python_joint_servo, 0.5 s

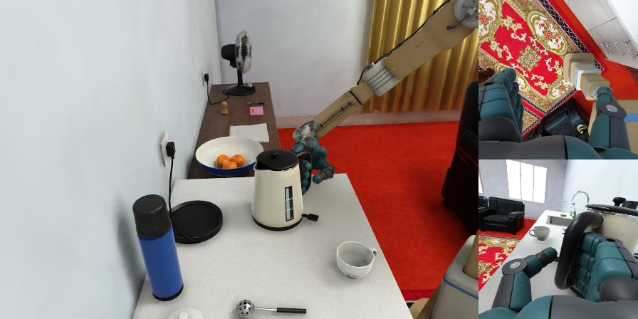R joints -16 45 50 -23 84 132, 324 -502 102, 76 65 -2, 65 -75 14, 12, tips 0 -16 174, 43 22 181, 14 22 181, -14 22 181, -43 22 181. L joints 24 123 133 130 -86 131, 281 337 502, 0 0 -100, 0 -100 0, 156, tips 0 97 180, 43 -93 183, 14 -93 183, -14 -93 183, -43 -93 183. Torso joints 734. Camera 1095 23 701, -58 -64 -50, -72 69 -6
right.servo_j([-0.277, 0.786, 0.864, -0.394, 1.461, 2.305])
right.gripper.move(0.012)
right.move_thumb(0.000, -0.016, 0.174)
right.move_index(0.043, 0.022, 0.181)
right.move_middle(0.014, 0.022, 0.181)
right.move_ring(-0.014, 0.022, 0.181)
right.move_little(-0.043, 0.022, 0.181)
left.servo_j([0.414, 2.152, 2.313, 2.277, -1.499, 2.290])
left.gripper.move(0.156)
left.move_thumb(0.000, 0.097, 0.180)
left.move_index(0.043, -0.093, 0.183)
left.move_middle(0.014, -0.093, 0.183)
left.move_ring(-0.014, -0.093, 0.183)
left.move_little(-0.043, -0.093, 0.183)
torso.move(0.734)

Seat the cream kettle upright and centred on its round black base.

right.servo_j([-0.275, 0.780, 0.854, -0.332, 1.517, 2.183])
right.gripper.move(0.024)
right.move_thumb(0.000, -0.027, 0.181)
right.move_index(0.043, 0.025, 0.185)
right.move_middle(0.014, 0.023, 0.184)
right.move_ring(-0.014, 0.023, 0.184)
right.move_little(-0.043, 0.023, 0.184)
left.servo_j([0.429, 2.126, 2.316, 2.267, -1.520, 2.307])
